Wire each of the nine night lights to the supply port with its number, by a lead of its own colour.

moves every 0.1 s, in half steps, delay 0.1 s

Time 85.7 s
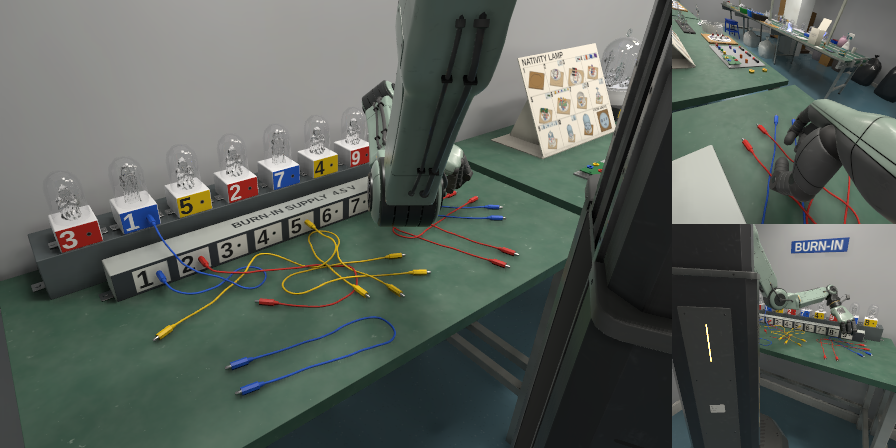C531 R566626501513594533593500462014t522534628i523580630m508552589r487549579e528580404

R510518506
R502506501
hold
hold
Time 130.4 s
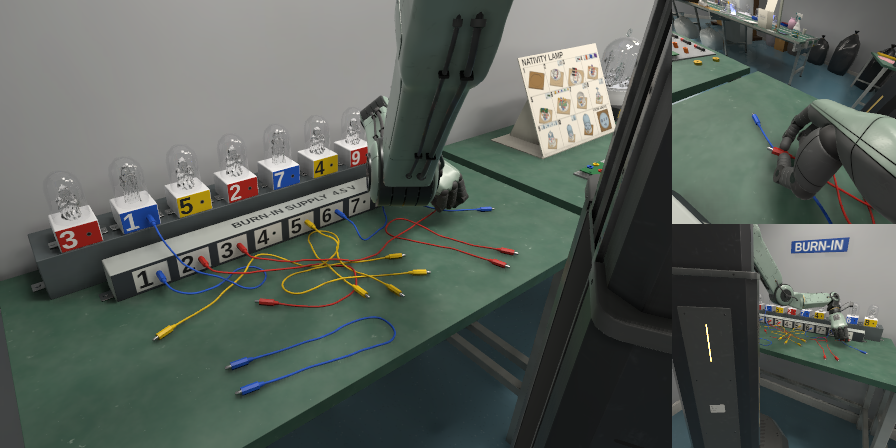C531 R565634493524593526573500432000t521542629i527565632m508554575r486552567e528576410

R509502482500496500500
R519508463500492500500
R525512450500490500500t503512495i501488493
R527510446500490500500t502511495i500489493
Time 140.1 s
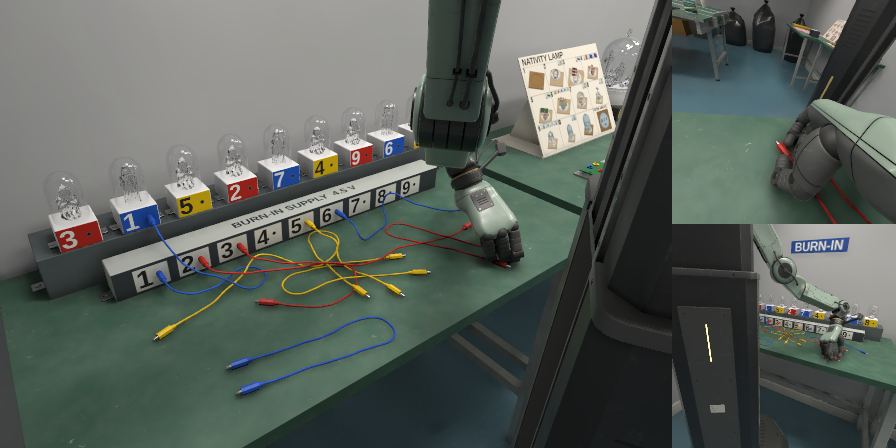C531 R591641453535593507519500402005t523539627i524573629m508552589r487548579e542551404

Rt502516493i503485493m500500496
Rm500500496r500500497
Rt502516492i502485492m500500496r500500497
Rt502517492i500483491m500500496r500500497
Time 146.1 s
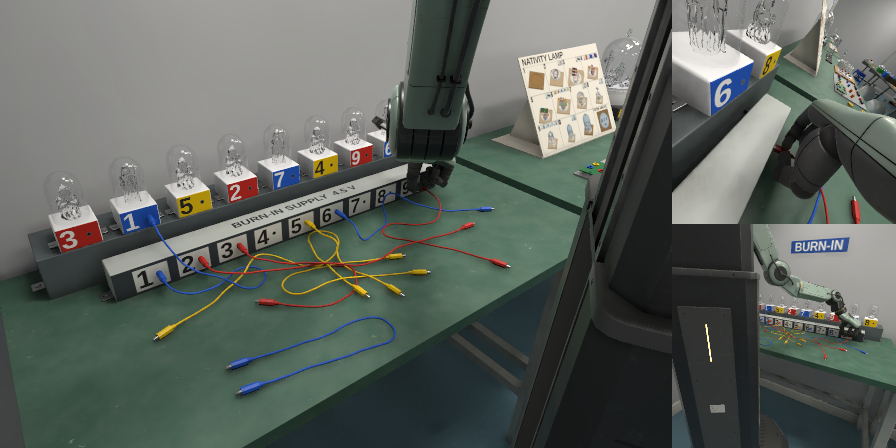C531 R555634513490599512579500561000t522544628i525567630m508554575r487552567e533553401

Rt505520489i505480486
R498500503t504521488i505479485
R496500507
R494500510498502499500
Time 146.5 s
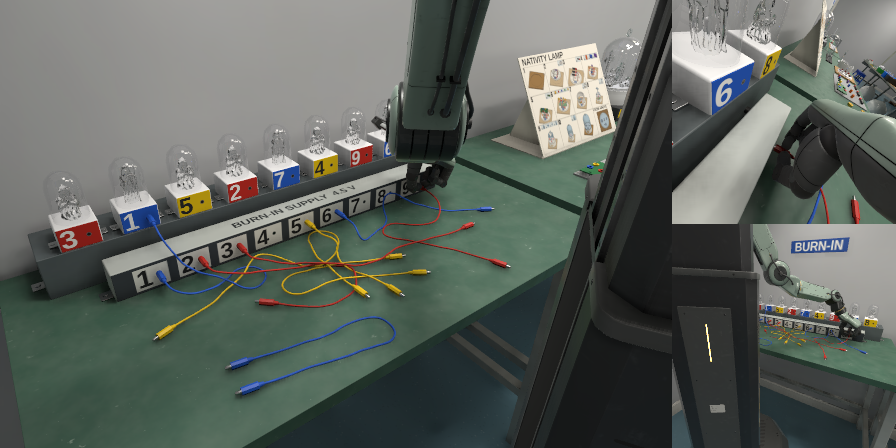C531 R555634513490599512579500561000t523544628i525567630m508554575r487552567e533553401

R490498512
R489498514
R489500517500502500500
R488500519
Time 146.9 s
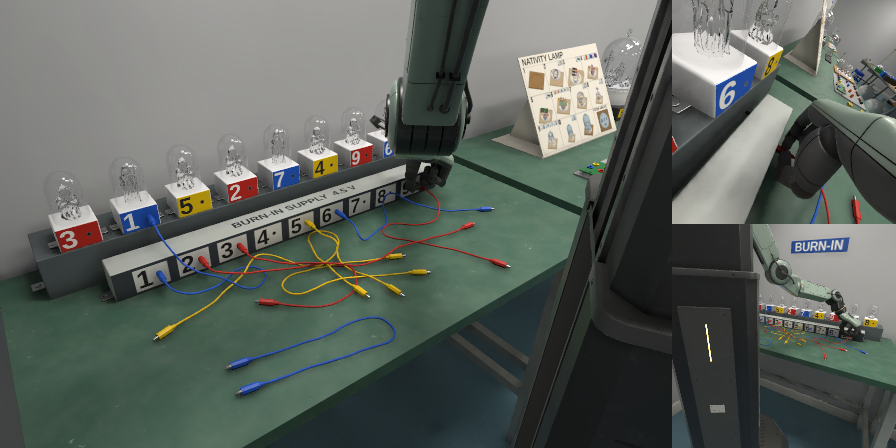C531 R554634514491599512580500560000t522544627i525567630m508554575r487552567e532552403

R489498514
R487494513501500498500t504521488i505480486
hold
hold
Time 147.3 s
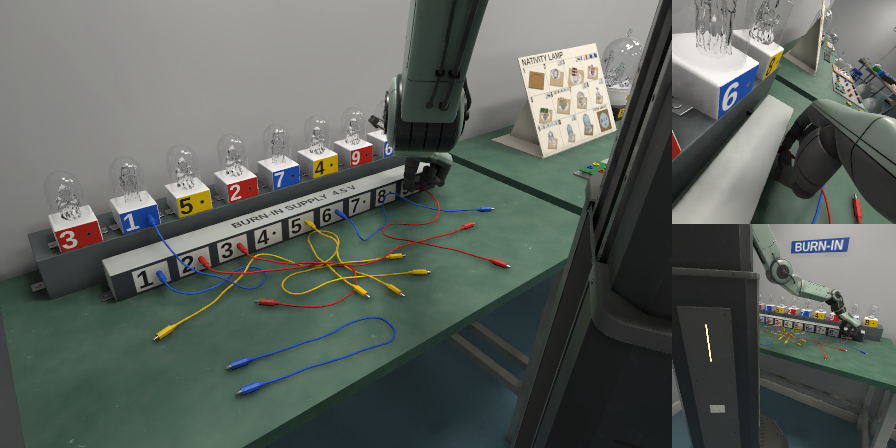C531 R554635514492599511581500559000t521544627i525568630m508554575r487552567e532552405

hold
R496498507500500500500
R499500502t503516491i503484490
R499500502t501506497i501494497
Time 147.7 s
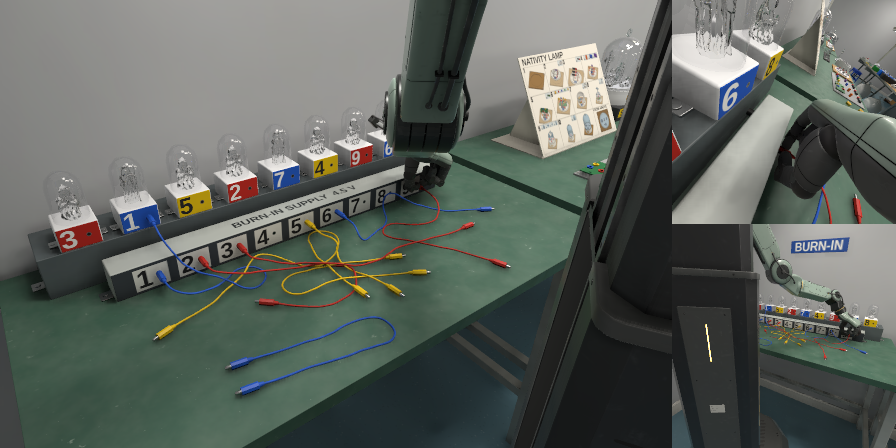C531 R554635514491599512581500559000t521544627i525568630m508554575r487552567e532552404

Rt499500500i499500500
Rt500499500i499501500
Rt500499500i500501500
Rt501498500i500501500
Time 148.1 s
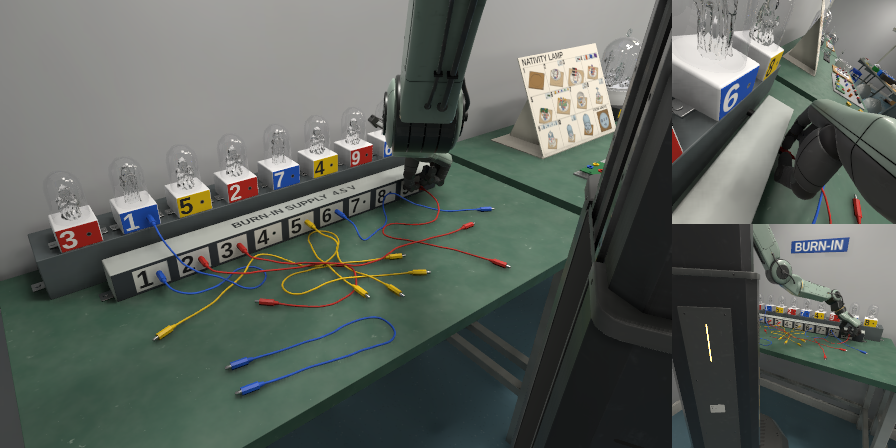C531 R554634514491599512581500559000t521543628i524569631m508554575r487552567e532552404

Rt500496500i499503500
Rt501492500i499508499m500499504r500498503
Rt501493501i499509500m500498508r500497507
Rt501496501i499505500m500498509r500497508
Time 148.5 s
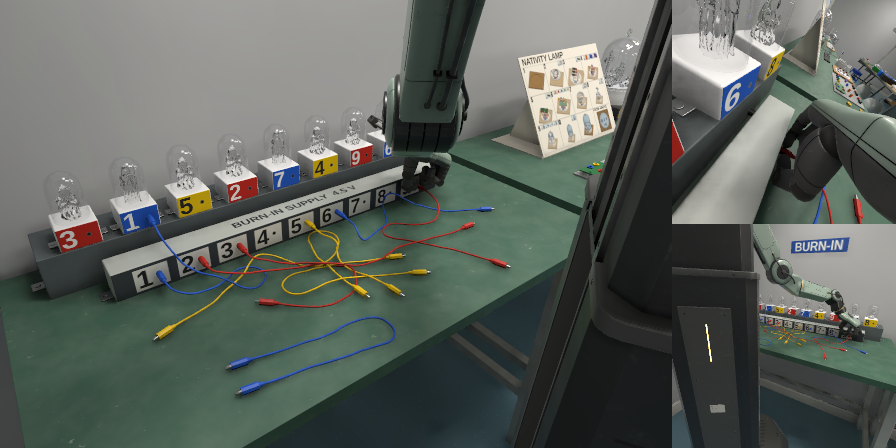C531 R553635514492599511581500559010t522536628i523577630m508553580r487550571e532552404

R501498498m500499508r500499507
R505490492m500500506r500500505
R510480485
R517474478r500500502
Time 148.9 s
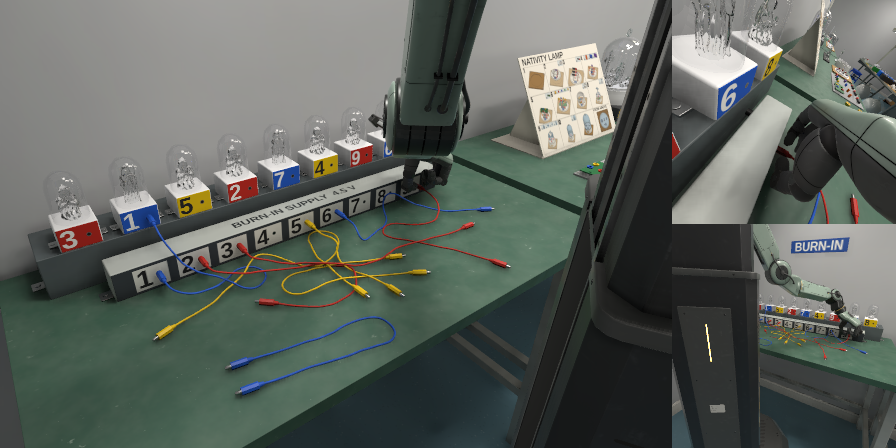C531 R555632513492599511581500559011t522535628i523578630m508552588r487549578e532553402

R522478469
R521484471m500500501
R516488479
R509494489
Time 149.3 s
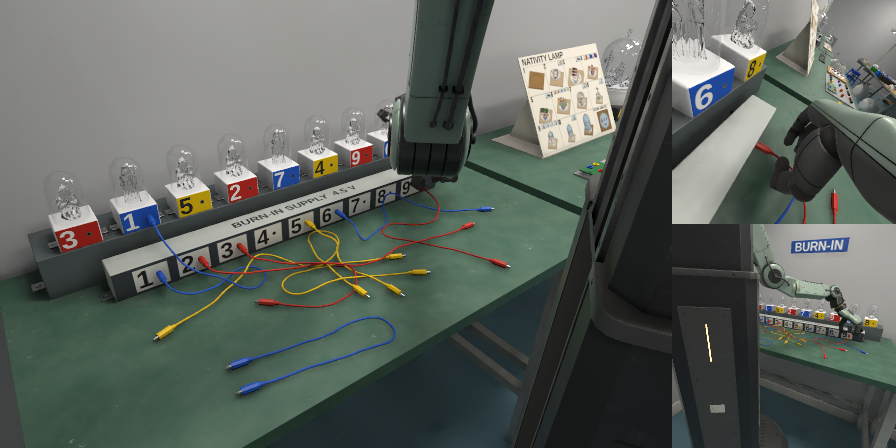C531 R559628507492599512581500559012t522535628i523578630m508552589r487549579e533556395

R504498498
hold
hold
R502496489502512501500
R505492474503524502500
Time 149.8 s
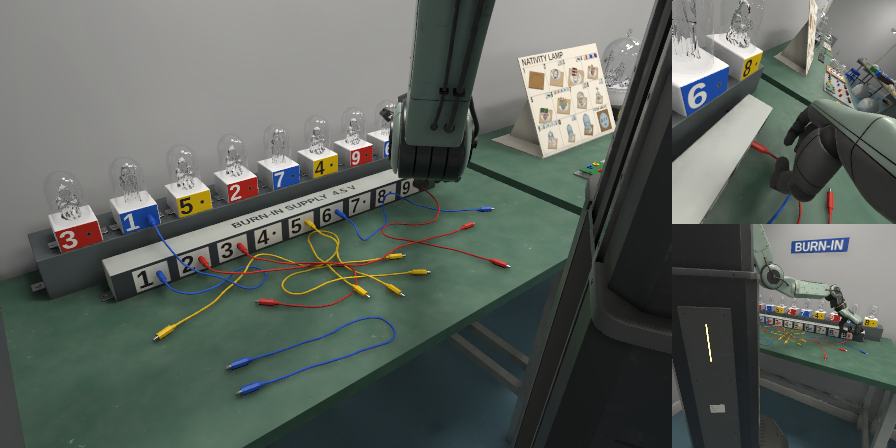C531 R559628506492599511581500559012t522535628i523578630m508552590r487549579e533557394

R505488458505538503500
R507486448508550503500
R508488439508558503500
R509492434508564503500
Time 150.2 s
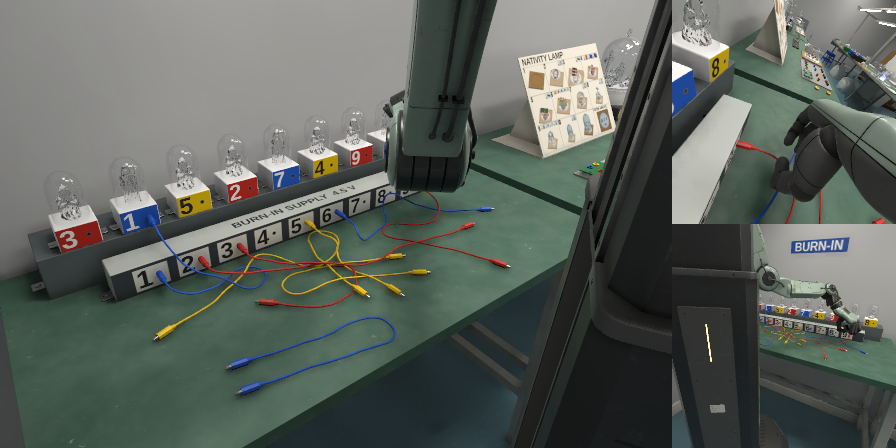C531 R561625497494598519596500529012t522535628i523578630m508552590r487549579e531560386

R510498433509566501500
R509504434510564499500
R509510434509564497500
R509516434508566495500
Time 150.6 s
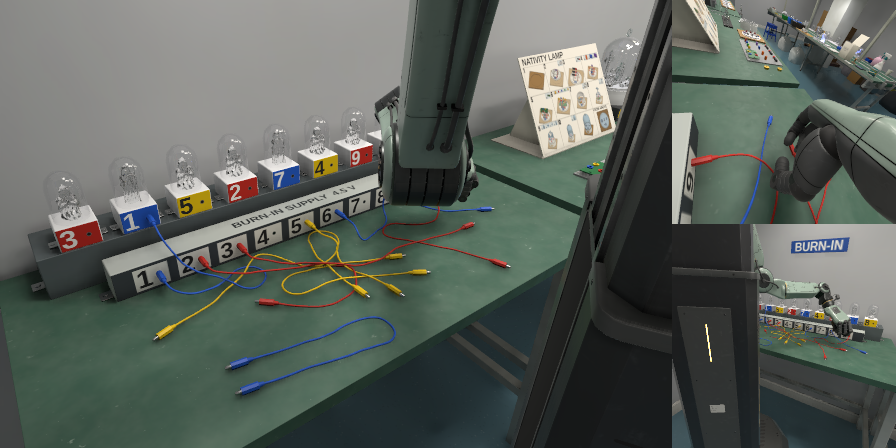C531 R563625484503596527599501486012t522535628i523578630m508552590r487549579e529561383

R507520441507562497500
R506520449507554497500
R505516463505540496500
R503512473502526497500
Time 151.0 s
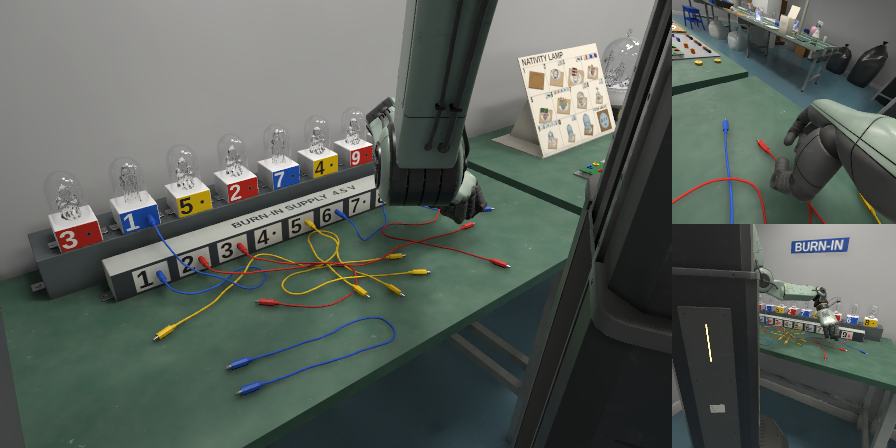C531 R566628471519594529582501443012t522535628i523578630m508552590r487549579e528561384

R501506487498514499500
hold
hold
hold
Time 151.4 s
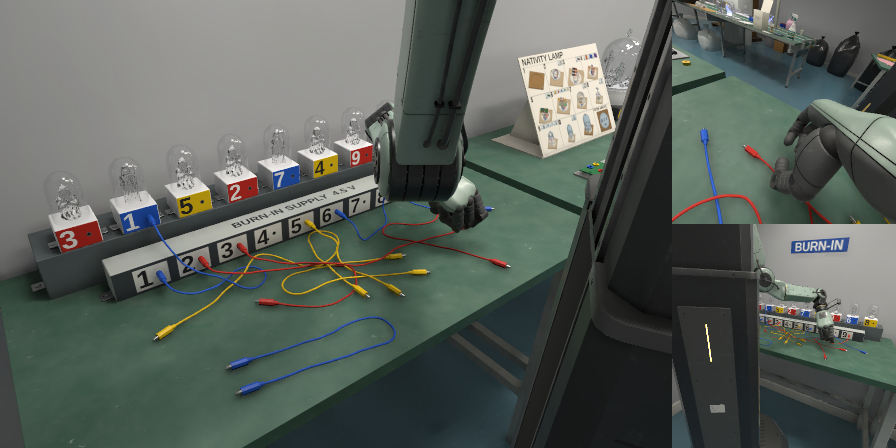C531 R567630467524593527574500433012t522535628i523578630m508552590r487549579e528561385

R510508511500504500500
R520518525502508501500
R528522535502512501500
R532526539500514500500
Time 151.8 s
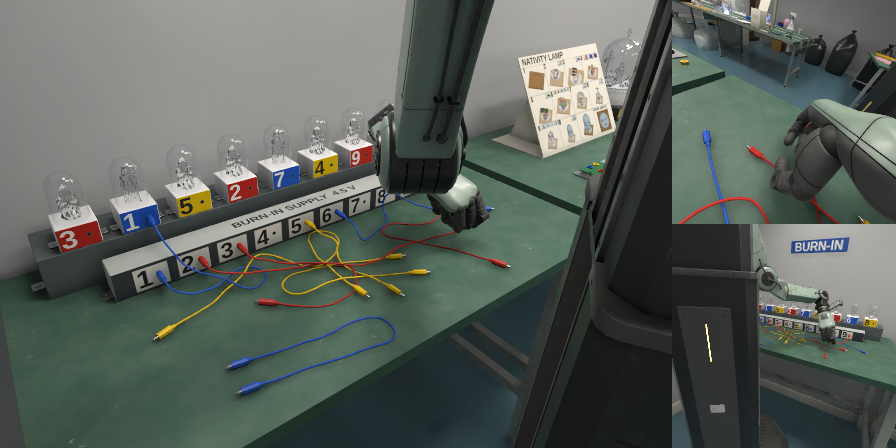C531 R569632470525593526572500431012t522535628i523578630m508552590r487549579e529559390

R528528535500512500500
R519530522500510500500
R510526511
R502522504
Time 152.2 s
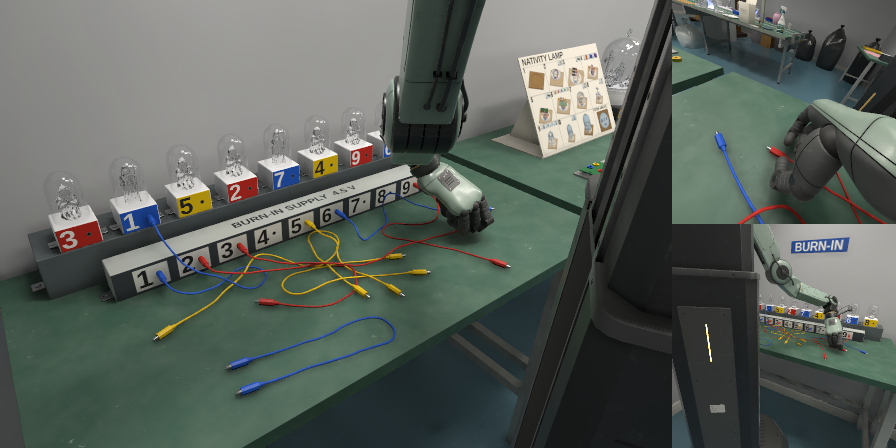C531 R575639477527593524565500424012t522535628i523578630m508552590r487549579e532550408

R498514499
hold
hold
Rt499502501i500498501
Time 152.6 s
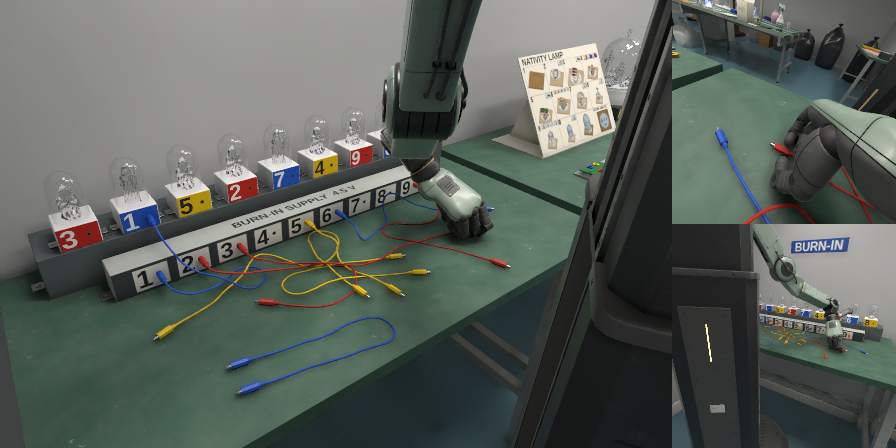C531 R575641477527593524565500424011t523535628i523578630m508552590r487549579e532549409

Rt500504501i501496501
Ri501495500
R501504498i501495500
Rt499502500i500495500
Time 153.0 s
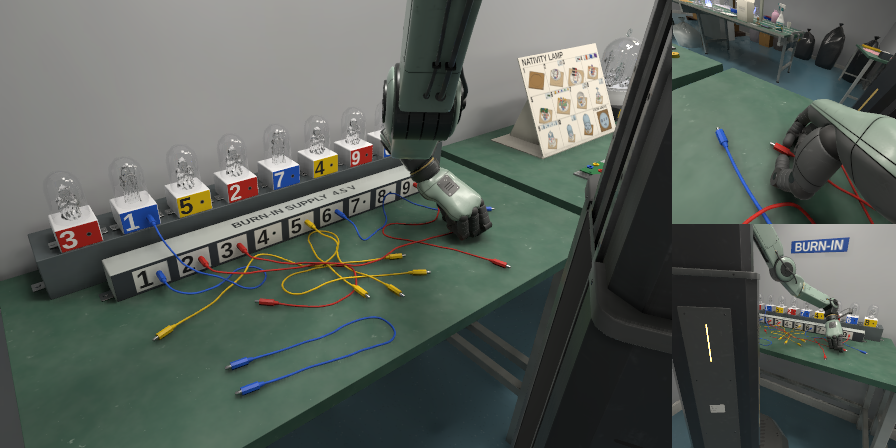C531 R575641477527593524565501424006t523538629i524574631m508552590r487549579e532549409

Ri500495500
Rt499502500i500495500
Rt500503500i501495500
Rt500501500i500499499
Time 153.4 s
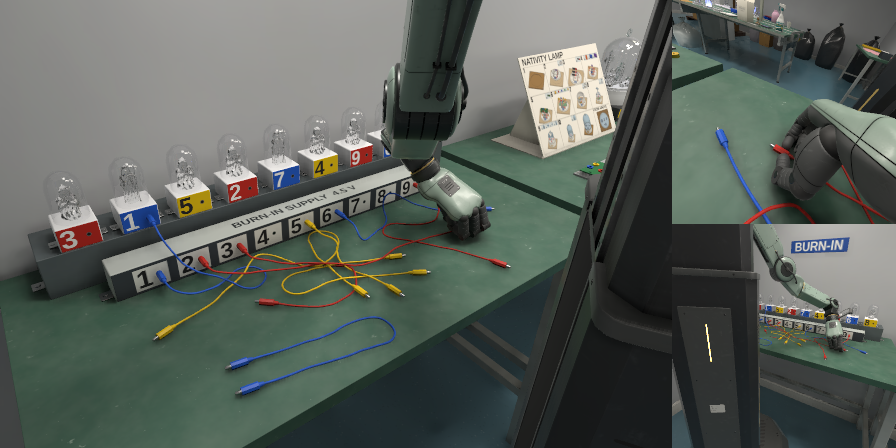C531 R575641477527593524565501424001t523540628i525568631m508552590r487549579e532549409

Rt501508496i502493495m500500497r500500498
Rt502515492i503486491m500499496r500500496
Rt502518491i503483490m500500496
Rt502516492m500500496r500500497
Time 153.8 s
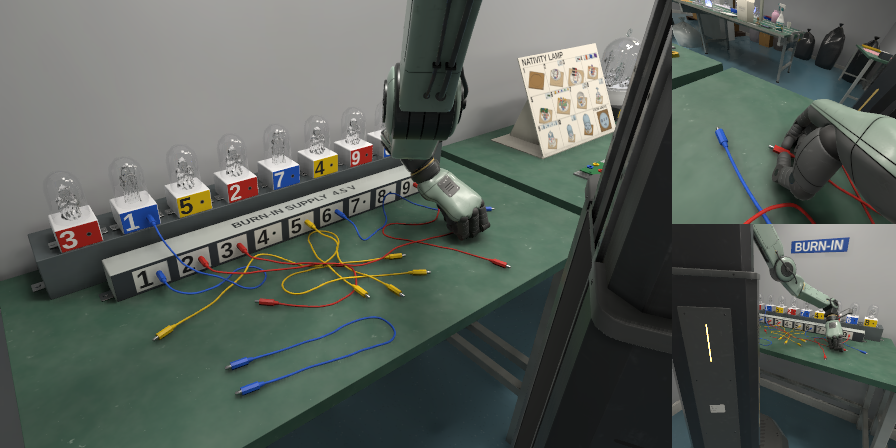C531 R575642477527593524565500424000t523542627i525566629m508552586r487549577e532549409

Rt502518492i503483490m500500496r500500497
Ri503483490m500500496r500500497
Rm500500496r500501497
Rt503518491m500500496r500501497
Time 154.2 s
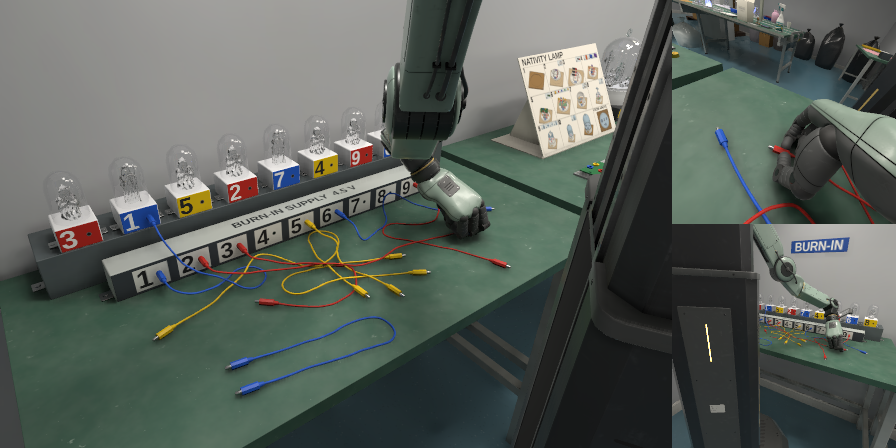C531 R575641477527593524565500424000t522543627i525566630m508552580r487549572e532549409

R499496497
R499480497m500501497r500501497
R496464500t503515493i503485491r500501497
R485456493502496501500t502511495i502489494m500501498r500501497
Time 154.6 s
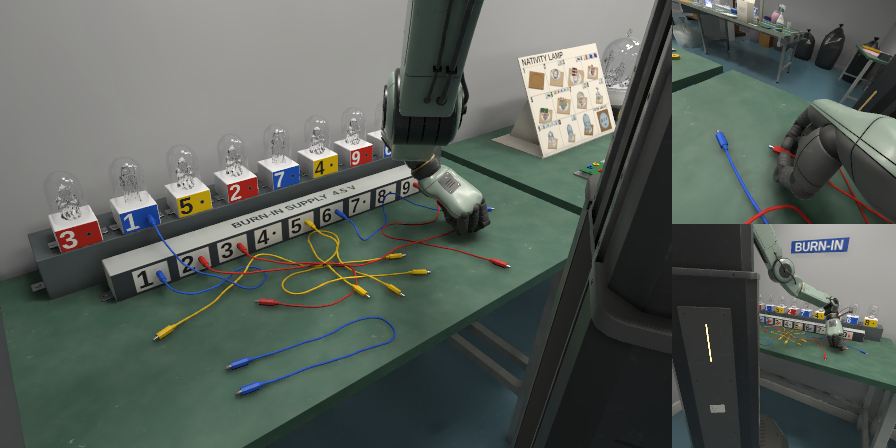C531 R575638477527593524565500424000t522543628i525566630m508553577r487550569e532550407

R473454487504492505500t502512494i502488493m500502499r500501498
R454466475506488506500t503514493i503486492m500501499
R440478468507484507500t503516491i503484490r500501500
R427482465508480510500t503518490i504483488
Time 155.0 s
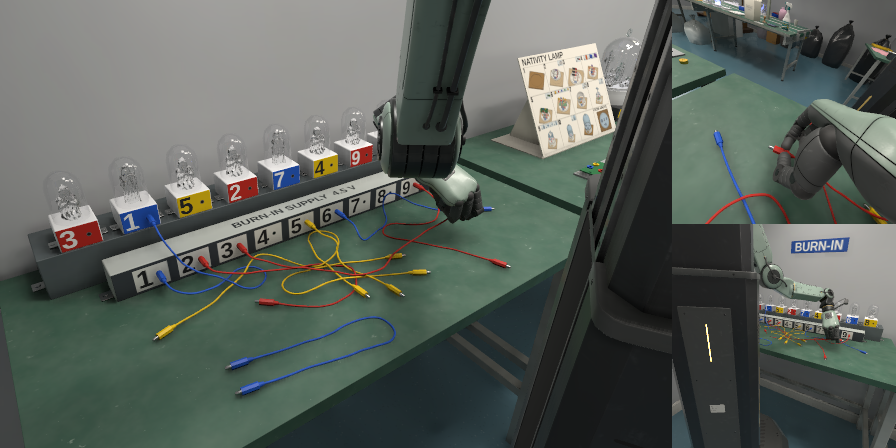C531 R567630473521593529570505429000t522543628i525566630m508554575r487551567e530557395

R418480461510478511500t503520490i504481488
R413480458510478514500
R412480455509476515500
R411480457509476515500
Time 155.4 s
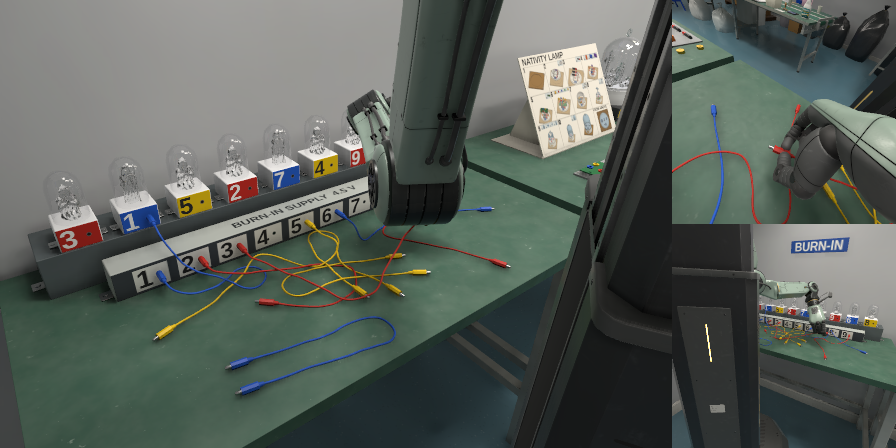C531 R548625465508592538580517442000t522543628i525566631m508554575r487552567e526563375

R410480459508476517500
R410480459506474516500
R410480459505474515500
R410482459505476515500
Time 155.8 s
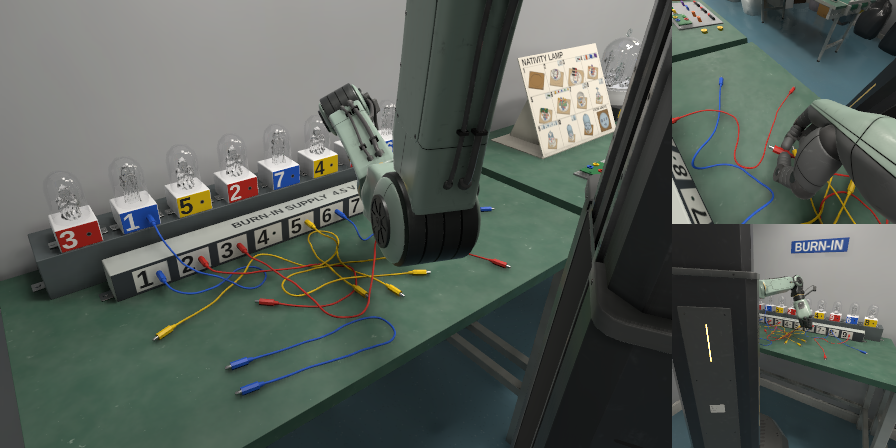C531 R525620455488590543587530462000t522543628i525566631m508554575r487552567e528566357

R409484460504476512500
R409484460501474510500
R407486459499474509500
R406486461500474507500
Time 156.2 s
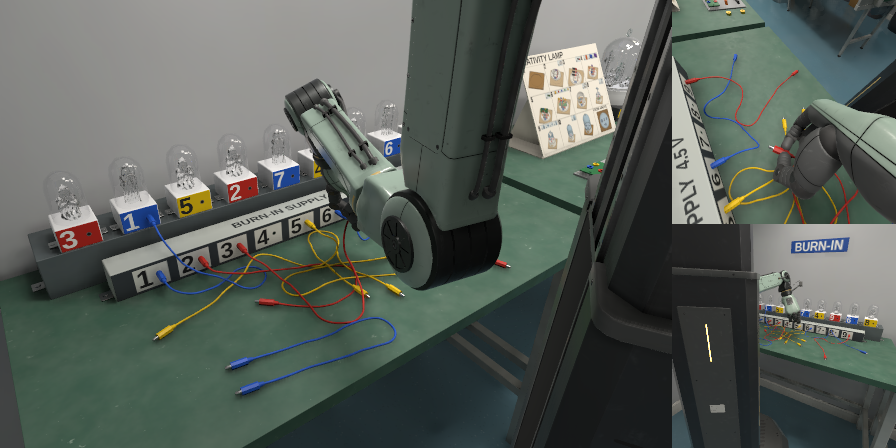C531 R507616447476588541590536476000t522543628i525566631m508554575r487552567e530566351

R406488461500474504500
R407490459498474503500
R404490460497474501500
R404492460497474498500
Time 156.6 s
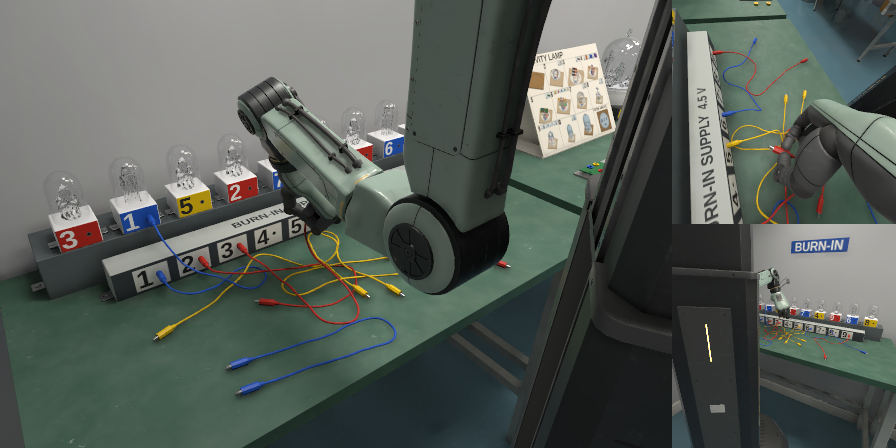C531 R486614438467587536592538494000t522543628i525566631m508554575r487552567e531566350

R404494460498474496500
R403494462499474494500
R402494461499474490500
R402496461499474487500
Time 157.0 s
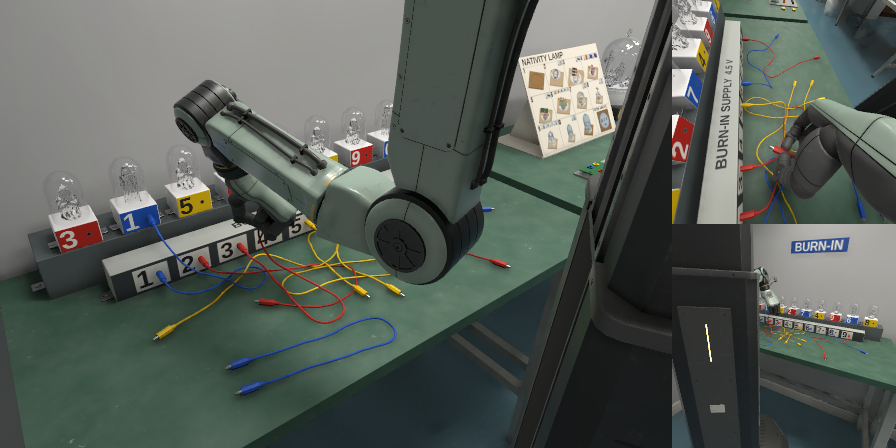C531 R465612429465589529594533512000t522543628i525566631m508554575r487552567e526566355

R402498461500476486500
R402498461501476487500
R403498459503474485500
R406500458503474485500
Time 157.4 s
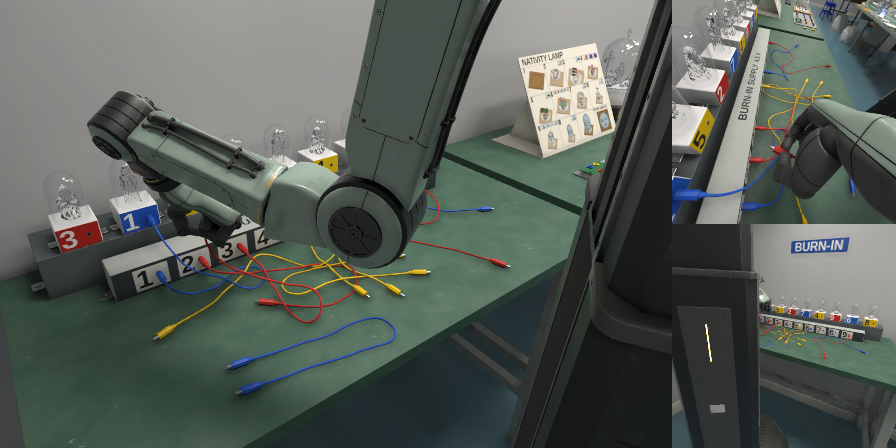C531 R444612420471593524593521529000t522543628i525566631m508554575r487552567e513564360

R403500459504476486500t504518491i504482489
R402498461504476486500t504518490i504482488
R403498462505476484500t504519489i504481487
R409502472506478487500
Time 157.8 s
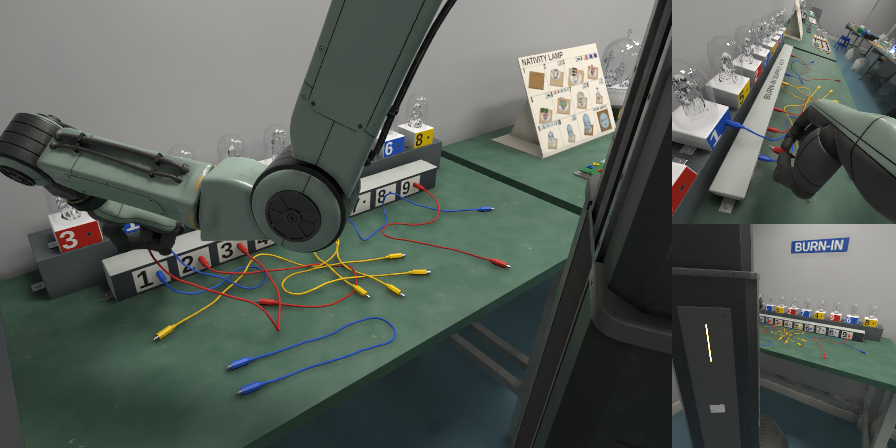C531 R422612411479595523588508547000t522543628i525566631m508554575r487552567e496560361

R417506492505482492500t504518491i504483489
R432508513503488495500t504520489i504481487
R449510531501494498500i504481488
R463512538
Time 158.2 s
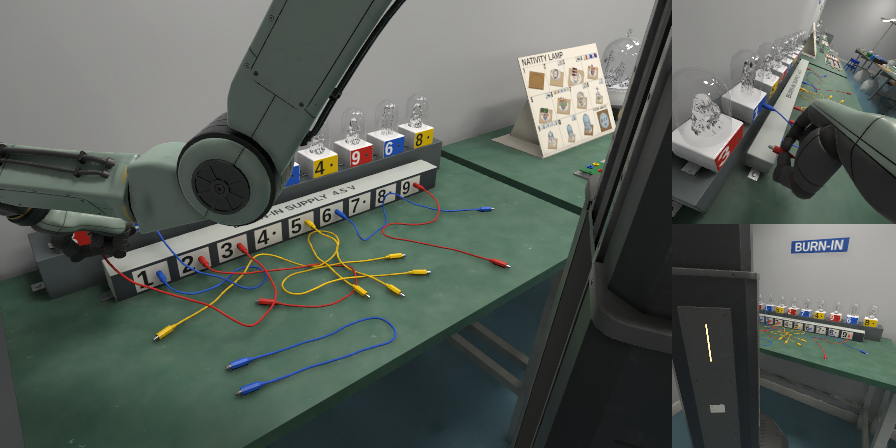C531 R404614412483595525582499557000t522543628i525565631m508554575r487552567e475550362

R475510536
R485506524
R494502510
R499500502t504518491i504483489
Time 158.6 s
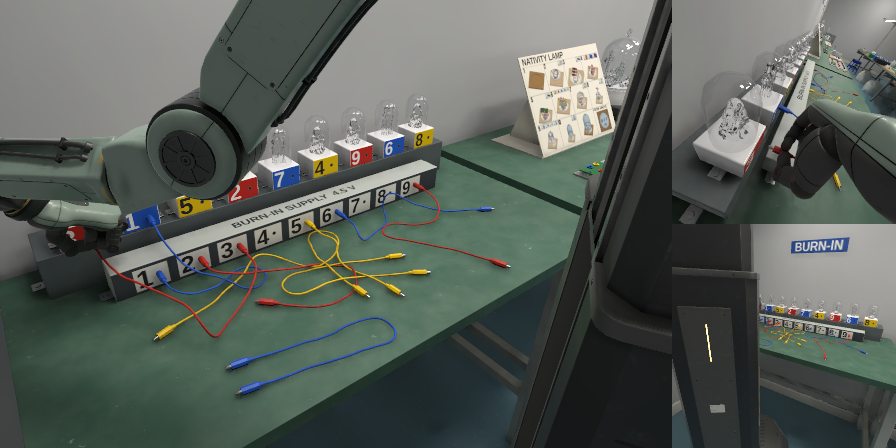C531 R400616417483595525582500557000t522543628i525565631m508554575r487552567e470547364

Rt504514493i503486492
Rt503510496i502490495m500501499r500501499
Rt503509496i502491495
Rm499500500r499500500
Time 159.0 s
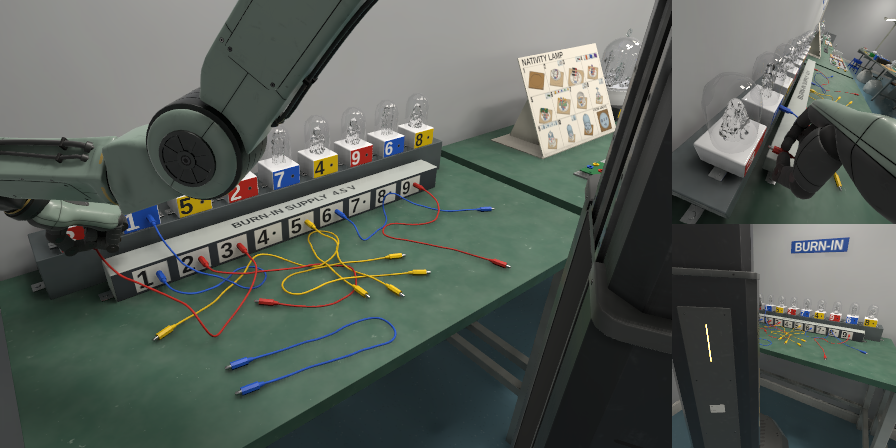C531 R400616417482595525582500557000t523542629i525566631m508555574r487553566e470547365

R497500505498498499500m500499501r500499501
R492498512497498498500
R490498515497500498500
R491498513498502499500
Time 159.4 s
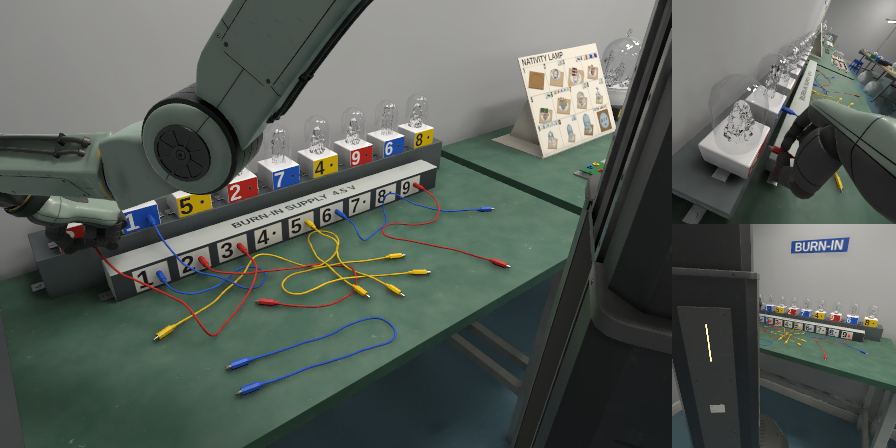C531 R399615419483596523581500558000t523542629i525566631m508554575r486552567e469546366

R491498511500504500500
R492500509500506500500
R493498507t503511495i502490494
R496498507500502500500t503512494i502488493
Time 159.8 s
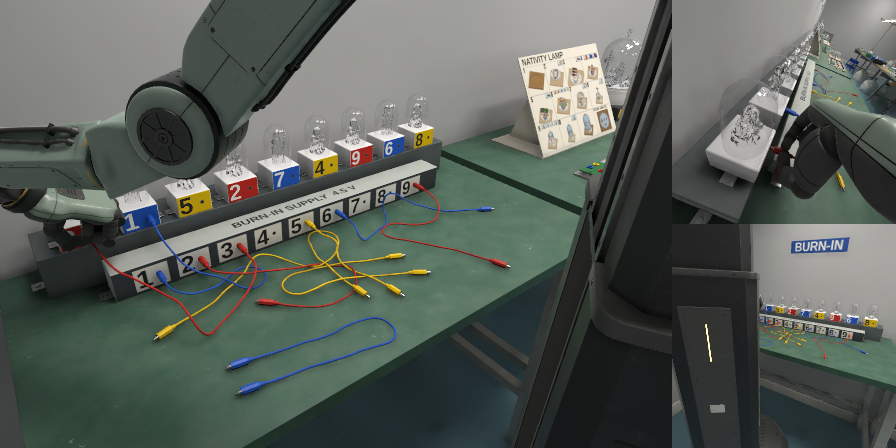C531 R398615420484596523583500555000t523542629i525566631m508554575r486552567e465542367

R497500505t503514493i502486491
Rt503516492i502484490
Rt504518490i503483488
Rt504520489i503481487
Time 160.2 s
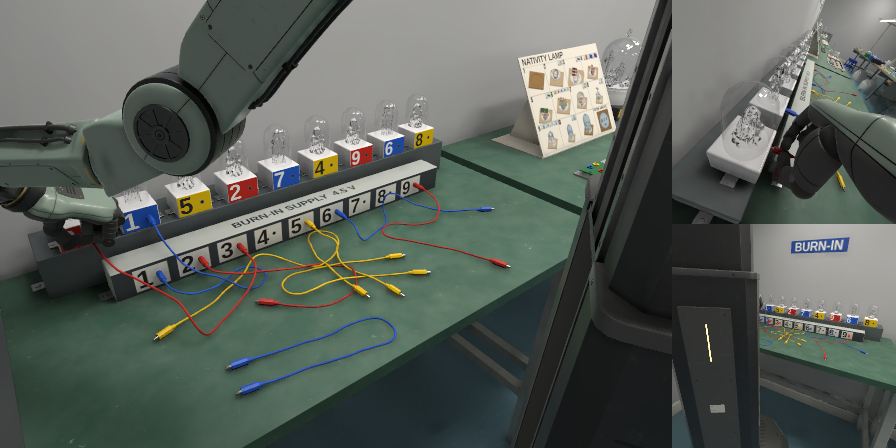C531 R398615421485596523584500555000t523543629i526566631m508554575r486552567e464542368

Rt505523486i504478484
Rt505524486
R497500505i505477484
R495500508
